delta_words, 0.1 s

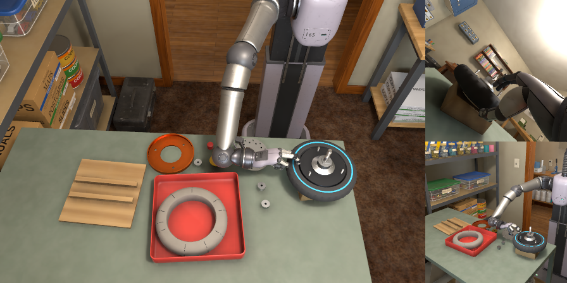R 227 896 556, 79 61 -7, 61 -79 -9, 53, tips 12 7 104, 20 72 105, 6 72 105, -9 34 55. Base. Camera 984, 0 81 58, 100 0 0

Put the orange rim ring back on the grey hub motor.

R left 10 down 3 away 2 tipaway 0 open 1t500499500i500500500m500500501r500500500 B500500500
